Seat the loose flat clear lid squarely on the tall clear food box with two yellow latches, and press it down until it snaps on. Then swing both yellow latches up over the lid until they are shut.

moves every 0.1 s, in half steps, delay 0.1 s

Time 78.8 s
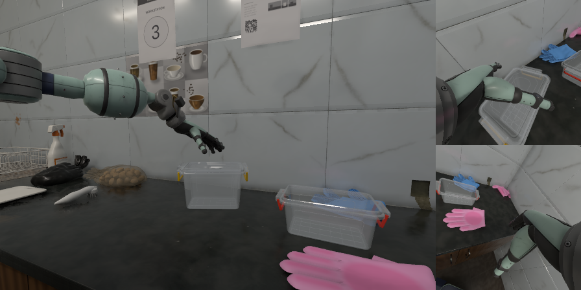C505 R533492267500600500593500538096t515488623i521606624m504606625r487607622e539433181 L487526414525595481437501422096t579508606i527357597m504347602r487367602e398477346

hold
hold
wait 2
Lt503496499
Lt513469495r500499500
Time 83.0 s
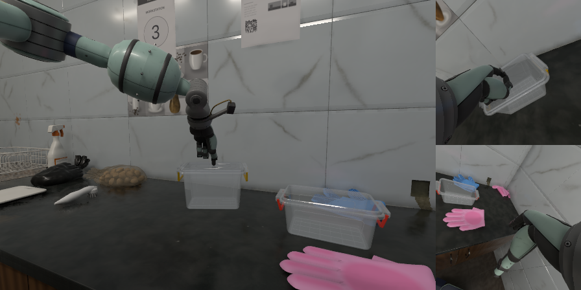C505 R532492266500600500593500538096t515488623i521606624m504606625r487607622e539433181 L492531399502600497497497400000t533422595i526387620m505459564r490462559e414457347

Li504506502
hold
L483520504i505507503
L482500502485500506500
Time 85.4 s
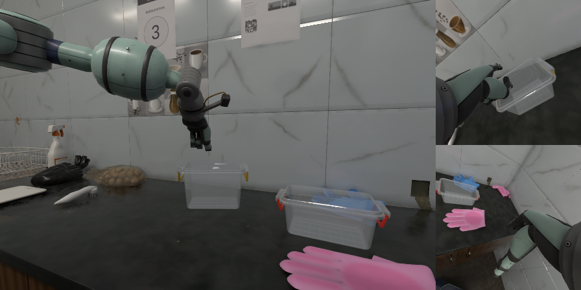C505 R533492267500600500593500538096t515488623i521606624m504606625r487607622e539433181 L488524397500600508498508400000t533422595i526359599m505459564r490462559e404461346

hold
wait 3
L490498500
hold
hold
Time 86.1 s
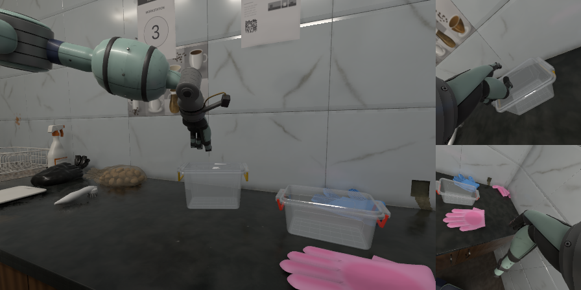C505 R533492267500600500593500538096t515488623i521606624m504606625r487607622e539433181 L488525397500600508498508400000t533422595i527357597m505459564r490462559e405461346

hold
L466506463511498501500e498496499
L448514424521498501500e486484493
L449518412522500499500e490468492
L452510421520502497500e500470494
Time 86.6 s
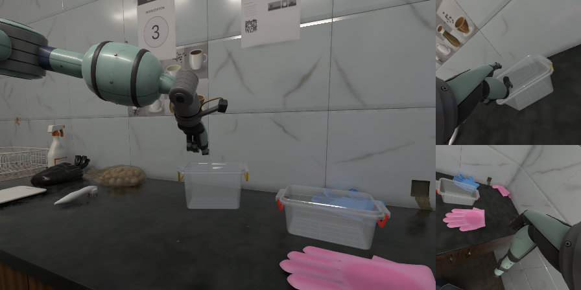C505 R533493267500600500593501538096t515488623i521606624m504606625r487607622e539433181 L485527389500599515498515401000t533422595i527357597m505459564r490462559e400464346

L454522431518504500500
L452538448518504500500
L449560467518508500500
L449578492518510498500
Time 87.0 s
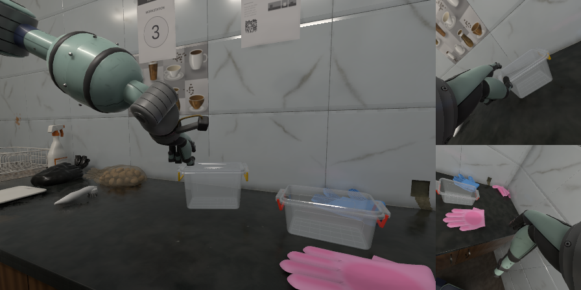C505 R533492267500600500593500538096t515488623i521606624m504606625r487607622e539433181 L476532376501596529497529404000t533422595i527357597m505459564r490462559e399454343

L451588508516510498500
L454590513512510499500
L462586514510508498500
L475578515506504499500
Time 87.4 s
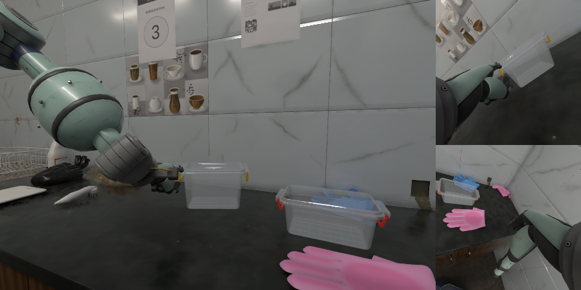C505 R533492267500600500593500538096t515488623i521606624m504606625r487607622e539433181 L466550376504592540490540409000t533422595i527357597m505459564r490462559e399460345

L484558512
L491526506
hold
hold
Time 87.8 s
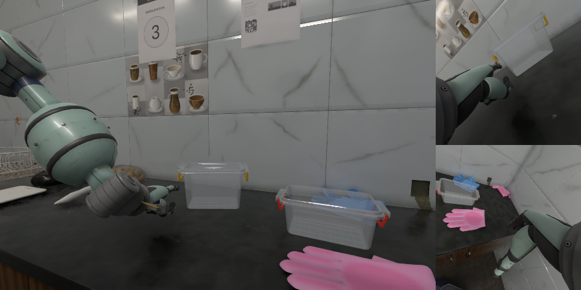C505 R533492267500600500593500538096t515488623i521606624m504606625r487607622e539433181 L463563379505591542489542410000t533422595i527357597m505459564r490462559e398471346

hold
L498498499
L499498513500502500500
L500498535500504500500
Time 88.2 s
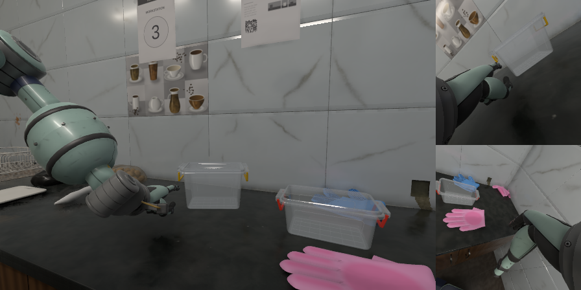C505 R533492267500600500593500538096t515488623i521606624m504606625r487607622e539433181 L463563379505591542489542410000t533422595i527357597m505459564r490462559e398471346

L501498547
L503498547
L504496540
L501494531
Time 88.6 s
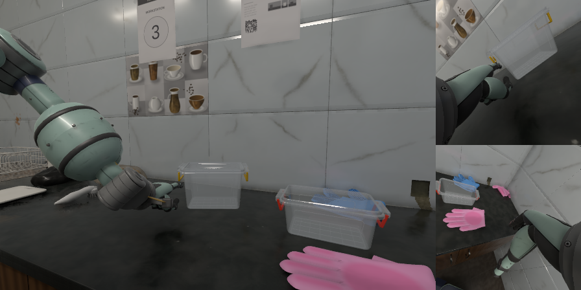C505 R533492267500600500593500538096t515488623i521606624m504606625r487607622e539433181 L464563387506591541487542410000t533422595i527357597m505459564r490462559e398470346

L497490519502502500500
L492486508
L486484501
L481486499
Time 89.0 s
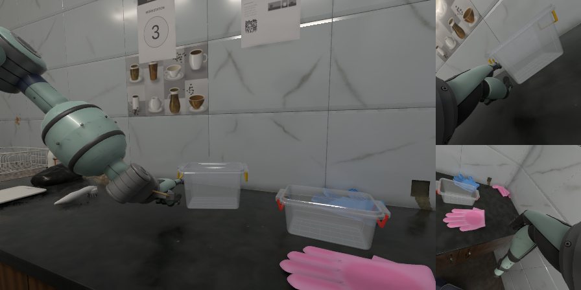C505 R533492267500600500593500538096t515488623i521606624m504606625r487607622e539433181 L465562392506591542486542410000t533422595i527357597m505459564r490462559e398469346

L479488499
L477486499e506490500
L477484499i499499499
L479482499
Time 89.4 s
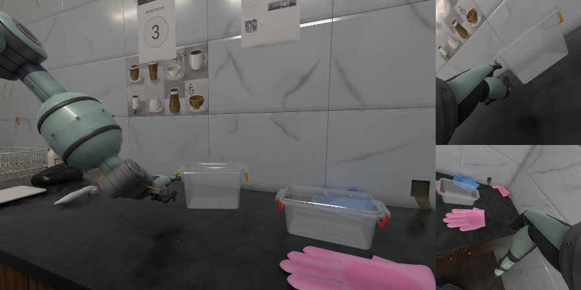C505 R533492267500600500593500538096t515488623i521606624m504606625r487607622e539433181 L461559393506591542486542410000t533422595i527357597m505459564r490462559e399462345

L483484498i499499499
hold
hold
Li500500501
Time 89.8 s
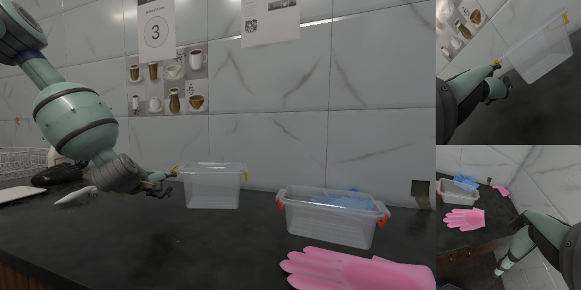C505 R533492267500600500593500538096t515488623i521606624m504606625r487607622e539433181 L458556392506591542487542410000t533422595i526356596m505459564r490462559e400457344

Li501501501
L496498499
L495498497
L487502491500504500500
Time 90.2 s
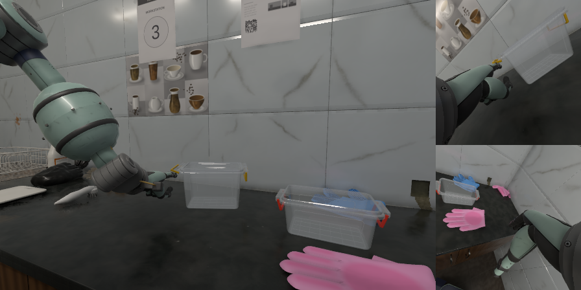C505 R533492267500600500593500538096t515488623i521606624m504606625r487607622e539433181 L458556393506591542487542410000t533422595i527357597m505459564r490462559e400457344

L480508478500506500500
L486508458
L498506441
L524506438500498498500
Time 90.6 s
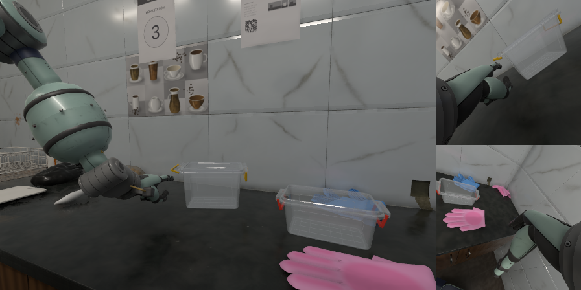C505 R533492267500600500593500538096t515488623i521606624m504606625r487607622e539433181 L456558386507591542484542411000t533422595i527357597m505459564r490462559e400456344

L551504448500496500500
L574504465500492500500
L586502481500488500500
L592502489500488500500
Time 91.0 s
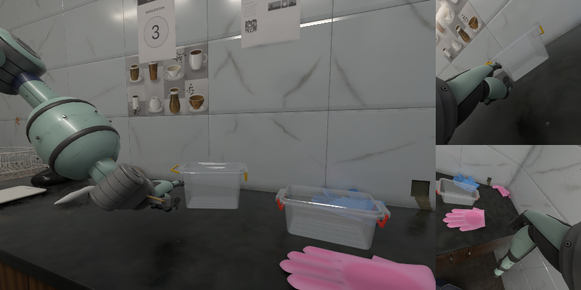C505 R533492267500600500593500538096t515488623i521606624m504606625r487607622e539433181 L469559377506591542488542410000t533422595i527357597m505459564r490462559e398470346

L593502491500488500500e540702471
L598502490500488498500
L604502487500490498500
L604504487500490500500
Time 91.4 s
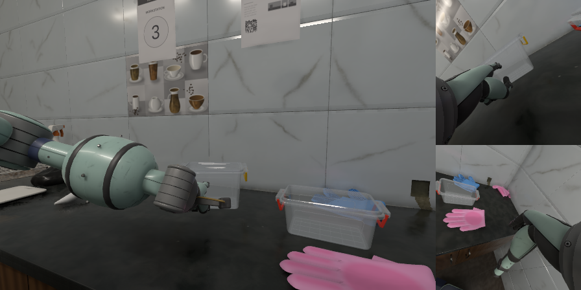C505 R533492267500600500593500538096t515488623i521606624m504606625r487607622e539433181 L491560375502591542496542409000t533422595i527357597m505459564r490462559e403506342

L603504491500490500500
L595506499501492498500
L582508508501496498500
L549506508
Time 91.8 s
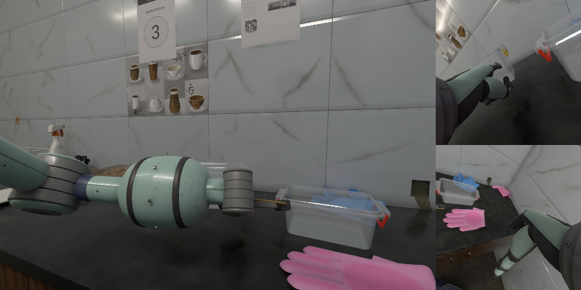C505 R533492267500600500593500538096t515488623i521606624m504606625r487607622e539433181 L512561375499591542502542409000t533422595i527357597m505459564r490462559e425525335

L516502504500500500500
hold
hold
hold
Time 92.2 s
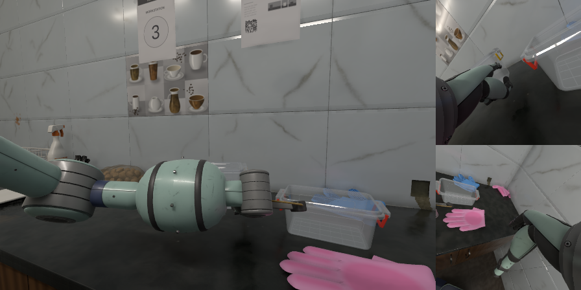C505 R533492267500600500593500538096t515488623i521606624m504606625r487607622e539433181 L517562376498591542503542409000t533422595i527357597m505459564r490462559e433527333

hold
L499502523500498498500
L501504545500496498500e531492501
L499502554
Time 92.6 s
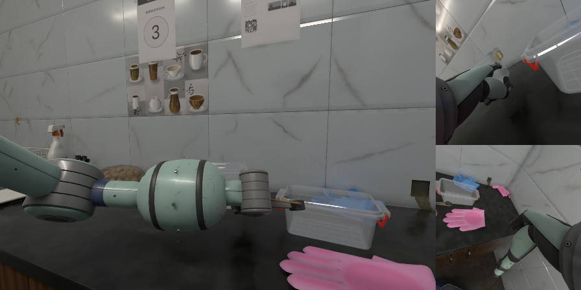C505 R533492267500600500593500538096t515488623i521606624m504606625r487607622e539433181 L517563379499591542504542409000t533422595i527357597m505459564r490462559e433527333

L496500548502498500500
L496500540
L497496530
L500490516
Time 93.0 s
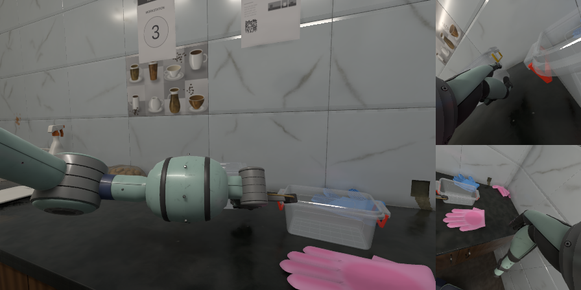C505 R533492267500600500593500538096t515488623i521606624m504606625r487607622e539433181 L517563389498591542505542410000t533422595i527357597m505459564r490462559e434524334

L503484505
L508484498
L512484497
L516486496
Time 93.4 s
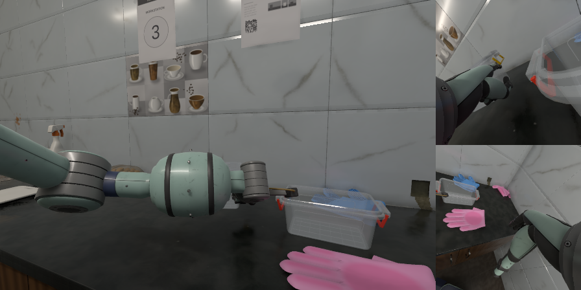C505 R533492267500600500593500538096t515488623i521606624m504606625r487607622e539433181 L519561391498591543505543410000t533422595i527357597m505459564r490462559e435523335

L518486498
L518482498i499499499
L514482497
L505486497
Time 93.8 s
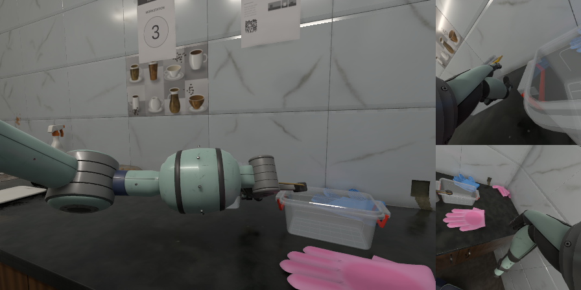C505 R533492267500600500593500538096t515488623i521606624m504606625r487607622e539433181 L524558390498590543505543410000t533422595i526356597m505459564r490462559e440523334

hold
Li501500500
hold
Li501501501
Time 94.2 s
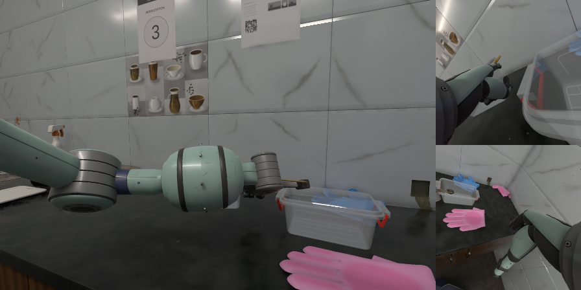C505 R533492267500600500593500538096t515488623i521606624m504606625r487607622e539433181 L524556390498590543505543410000t533422595i527356596m505459564r490462559e441523334

L499500494
L501502481
L504500466
L503492456
L503474454
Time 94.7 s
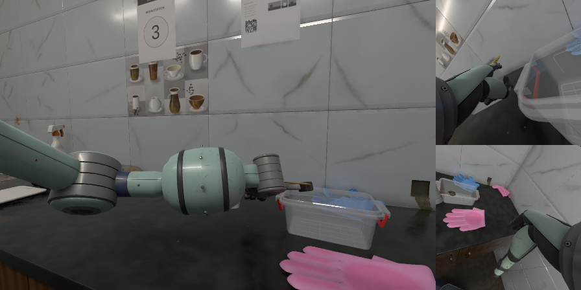C505 R533492267500600500593500538096t515488623i521606624m504606625r487607622e539433181 L525557387498590543505543410000t533422595i527357597m505459564r490462559e441524333

L499448461e527490500
L498424474500498498500e529478507
L495408489499492494500
L491402504497484486500
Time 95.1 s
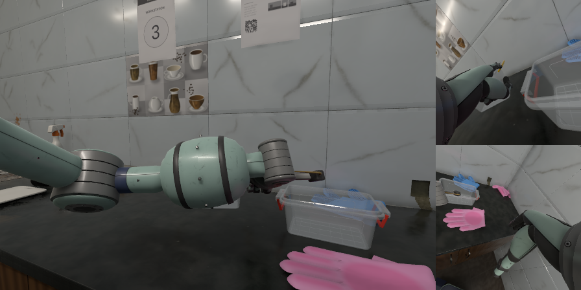C505 R533492267500600500593500538096t515488623i521606624m504606625r487607622e539433181 L526547379499590543505543410000t533422595i527357597m505459564r490462559e442522334

L489402521497474478500
L485414539497466472500
L480432559496460466500
L472454577497458464500e539476499
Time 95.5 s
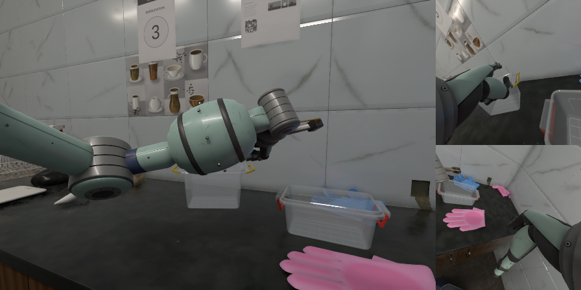C505 R533492267500600500593500538096t515488623i521606624m504606625r487607622e539433181 L525527383505591542527539412000t533422595i527357597m505459564r490462559e447517336

L467472593497456462500e537474499
L465482599497456462500e541472498
L465486599497456462500
L465492593499454461500
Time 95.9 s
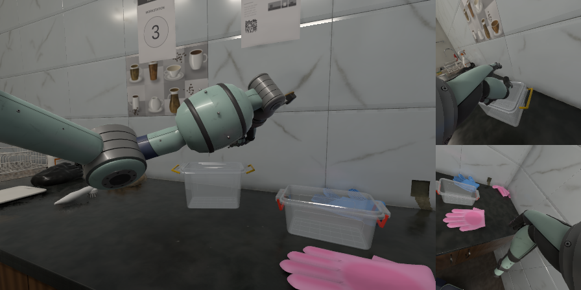C505 R533492267500600500593500538096t515488623i521606624m504606625r487607622e539433181 L519520402516589542563524426000t533422595i527357597m505459564r490462559e451512337

L471506573499454461500
L479516548498462467500
L487512522500478482500
hold
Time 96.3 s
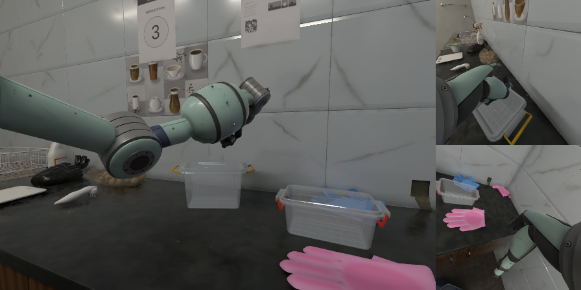C505 R533492267500600500593500538096t515488623i521606624m504606625r487607622e539433181 L514520419526584547586502450000t533422595i527357597m505459564r490462559e457507337

hold
hold
hold
Lt500501501i499500501
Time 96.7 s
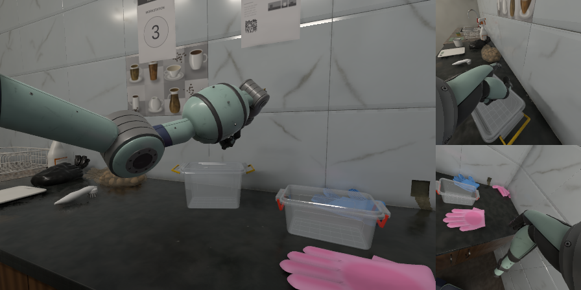C505 R533492267500600500593500538096t515488623i521606624m504606625r487607622e539433181 L514520420526584548588500452000t533422595i527357597m505459564r490462559e458507337

Lt499512513i498507508m500501508r500501502
Lt495540529i496517516m500495535r500504520
L495498497t489567529i496525520m499469554r499481554
Lt487571515i496524516m498436548r498444558
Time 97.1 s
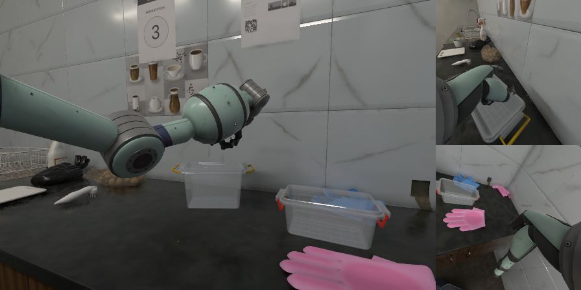C505 R533492267500600500593500538096t515488623i521606624m504606625r487607622e539433181 L514520420526584548588500452018t530447618i524369610m506460589r490467573e458507337

Lt488548501m499442524r498430535
Lt492527495i499512506r499457509
Lm500488499r500483498
Lr500492499
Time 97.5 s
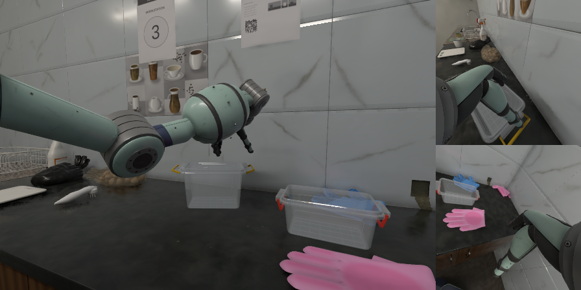C505 R533492267500600500593500538096t515488623i521606624m504606625r487607622e539433181 L514520420526584548588500452096t516509624i521392623m504396626r488401623e458507337

hold
hold
hold
hold
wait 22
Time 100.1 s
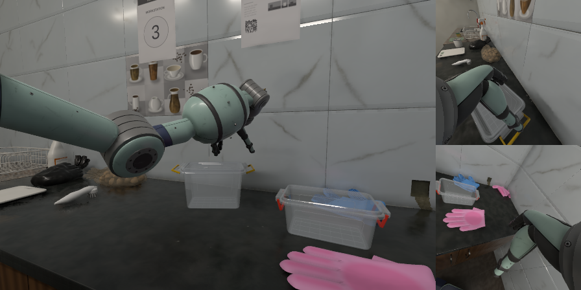C505 R533492267500600500593500538096t515488623i521606624m504606625r487607622e539433181 L514520420526584548588500452096t515512623i521394624m504393625r488393622e458507337

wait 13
L522506482507508521500t500494502i500506502m500501500r500501500
L546516470513516544500t500490502i500509502m500505500r500504500
L548530470517514551500t500491501i500508501m500508500r500507500
R500500498 L532540480518510549500i500504500m500505500r500509500
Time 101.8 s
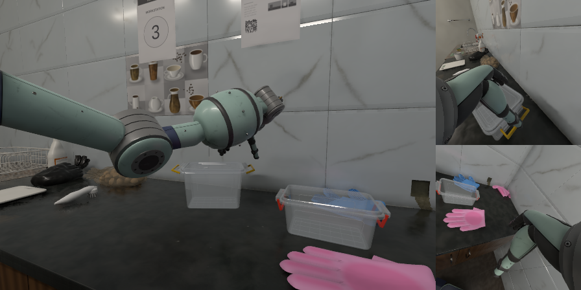C505 R533492267500600500593500538096t515488623i521606624m504606625r487607622e539433181 L520523417513585552582520447091t515505625i521401626m504397625r488397622e463506335

L510544489516506541500i500502500m500505500r500504500
L493540496512502530500t500498500i500501500m500501500r500503500
L484534496506500515500t500490501i500505500m500503500
L484524496t500501500i500501500
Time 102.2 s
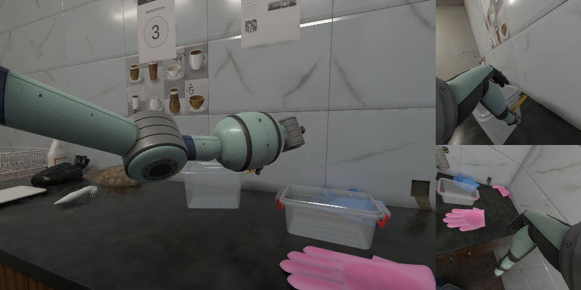C505 R533492267500600500593500538096t515488623i521606624m504606625r487607622e539433181 L522532416491580560571547448082t515501624i521405626m504402625r488403622e470507330

L486514495t500503500m500502500
L490504494500500500500t500506499m500501500
Lt500502500r499502500
Lr498502500
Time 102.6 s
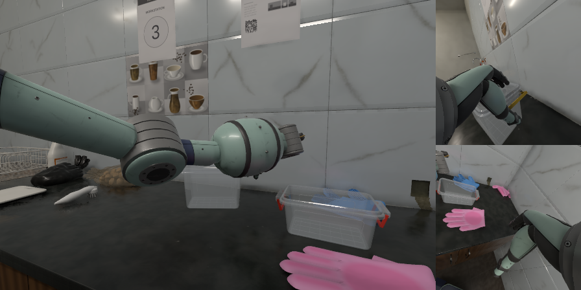C505 R533492267500600500593500538096t515488623i521606624m504606625r487607622e539433181 L521534416490579561570549448082t515502624i521405626m504404625r489403622e470509329

hold
L491502496r498503500
L490506494
hold
Lr497504501
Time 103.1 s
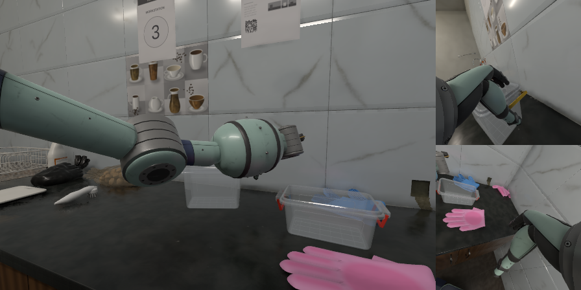C505 R533492267500600500593500538096t515488623i521606624m504606625r487607622e539433181 L521535416490579561570549448083t515502625i521405626m504404625r489402621e470509329

L491504496m500501500
hold
Lr497505501
Lm500502500r498505501
L489504497500498498500t500496500i500503500m500505500r499508501
L487504497500498502500t500493500i500507500m500509500r499511501
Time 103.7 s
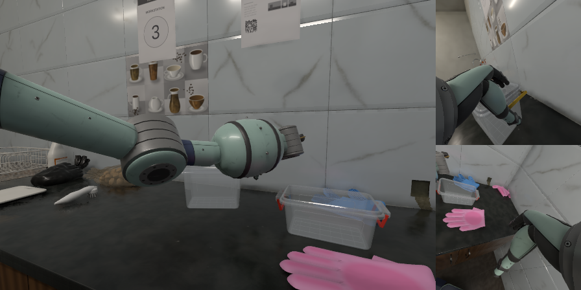C505 R533492267500600500593500538096t515488623i521606624m504606625r487607622e539433181 L521535416490578561570550448082t515502625i521405626m504404625r488402621e470509329

L487504497499500504500t500490500i500510500m500511500r499513501
L487504497499500502500t500503500i500510500m500499500r499501500
L487504497t499498500i500499500m500501500r499501500
L487502497t500495500i500498500m500501500r499501500
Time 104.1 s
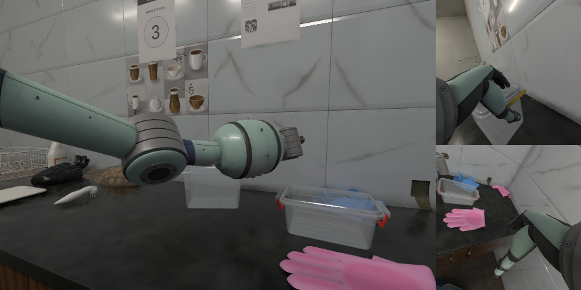C505 R533492267500600500593500538096t515488623i521606624m504606625r487607622e539433181 L521534417487577562568553449068t516496625i521416626m504410625r488407622e471508329

L485498499497498495500t500493500
L484494500496498491500
L484492500494500485500
L484490500491500482500t500496500i500503500m500504500r500502500
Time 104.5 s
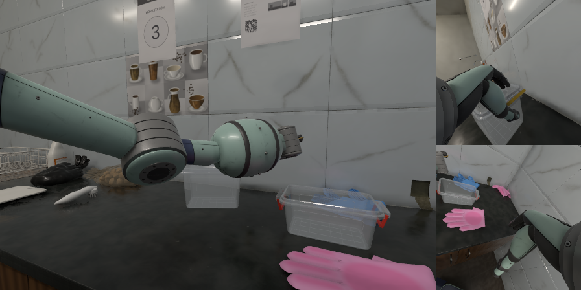C505 R533492267500600500593500538096t515488623i521606624m504606625r487607622e539433181 L520534417488578561569551448065t516492625i521414626m504410625r488407621e470509329

L484488502492500477500t500494500i500504500
L486488501492500477500t500493500i500505500m500504500
L488490501492500477500t500491499i500505499m500505499
L490490500494500477500t500491499i500506499m500506499
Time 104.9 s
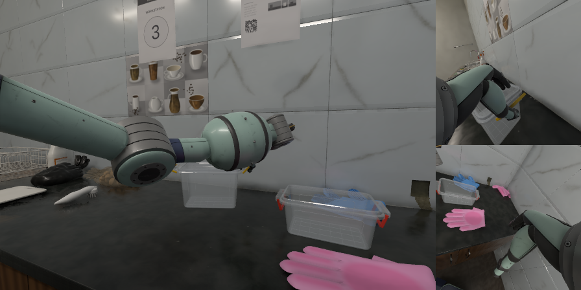C505 R533492267500600500593500538096t515488623i521606624m504606625r487607622e539433181 L518532418500582557575538446058t516488625i521418626m504413625r488407621e464510332

L493494498496500484500t500489498i500507499m500507499r500503501
Lt500489498i500508499m500507500
Lt499507501i500497501m499501501r499512500
L496502499t499512501i500494501r499515500
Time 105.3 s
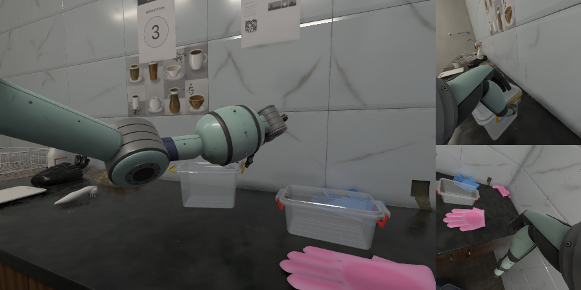C505 R533492267500600500593500538096t515488623i521606624m504606625r487607622e539433181 L518530418508583554579528445037t516476623i521427624m505421624r488407621e462510333

Lr499517499
L495506497499500494500t500503500r499517499
L495510497496500484500r499515499e512492497
L495516497492500477500t500499500r499514499
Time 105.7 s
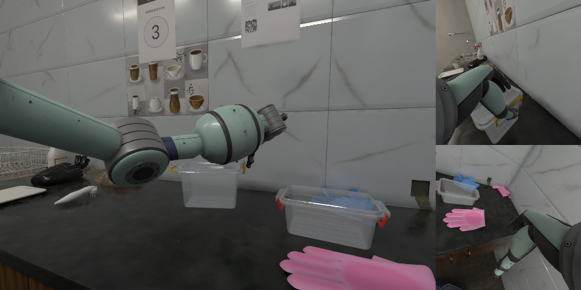C505 R533492267500600500593500538096t515488623i521606624m504606625r487607622e539433181 L518530418509583555579527445052t515487624i521421625m504420625r488416621e461510334

L494522500491500473500t500499500r499515499
L496526499490502478500
L500530500492502485500r498515500
Lt500498500
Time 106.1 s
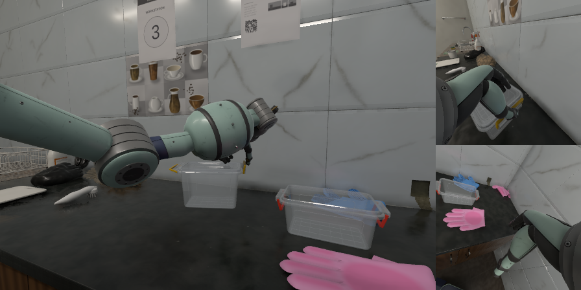C505 R532492266500600500593500538096t515488623i521606624m504606625r487607622e539433181 L517528418521583552582515444052t515487624i521421625m504420625r490417621e457511335

L504532499r497516500
Lt499497500
Lt499487500
Lt496482500
Lt493482499
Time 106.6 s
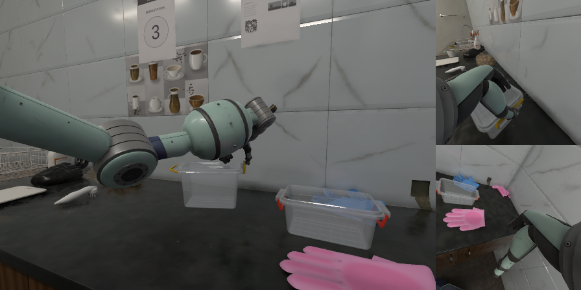C505 R533492266500600500593500538096t515488623i521606624m504606625r487607622e539433181 L517528418521583552582514444051t516486625i521421625m504420625r490418621e456511335

Lt490484498
Lt489485497
Lt489485497
Lt489485496
